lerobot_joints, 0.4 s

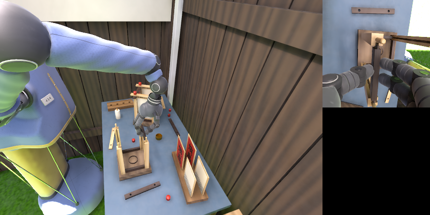R joints 134 26 -133 106 -71 44 -40, 682 -196 1041, -24 -8 -97, -92 -29 25, 8, tips 0 -16 176, 15 15 177, -15 14 178. Torso joints 592. Base. Camera 735 -776 1626, 4 80 -60, 100 -1 5
{"j1.pos": 134.4, "j2.pos": 25.7, "j3.pos": -132.9, "j4.pos": 106.3, "j5.pos": -70.9, "j6.pos": 43.5, "j7.pos": -40.1, "grip.pos": 5, "thumb_x.pos": 0.0, "thumb_y.pos": -15.6, "thumb_z.pos": 176.1, "index_x.pos": 15.2, "index_y.pos": 14.7, "index_z.pos": 177.4, "middle_x.pos": -15.2, "middle_y.pos": 14.4, "middle_z.pos": 177.7, "t1.pos": 592.0, "forward.pos": 0.0, "left.pos": 0.0, "turn_left.pos": 0.0}

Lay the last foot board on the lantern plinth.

{"j1.pos": 130.6, "j2.pos": 28.8, "j3.pos": -131.2, "j4.pos": 110.0, "j5.pos": -67.8, "j6.pos": 35.3, "j7.pos": -35.9, "grip.pos": 0, "thumb_x.pos": 0.0, "thumb_y.pos": -6.1, "thumb_z.pos": 172.4, "index_x.pos": 15.2, "index_y.pos": 7.8, "index_z.pos": 174.9, "middle_x.pos": -15.2, "middle_y.pos": 6.8, "middle_z.pos": 174.9, "t1.pos": 591.7, "forward.pos": 0.0, "left.pos": 0.1, "turn_left.pos": 0.0}
